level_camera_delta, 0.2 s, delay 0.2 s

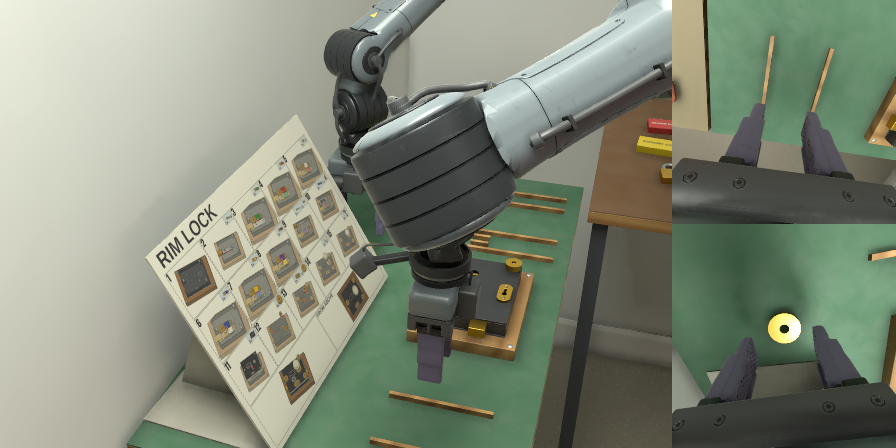R 29 769 1273, 0 100 0, 95 0 -31, 58. L 106 696 836, 0 100 0, 31 0 95, 40. Base. Camera 826, -1 52 86, 100 2 0

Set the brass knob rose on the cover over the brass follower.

R500527499500499500495 L500500500 B500500500
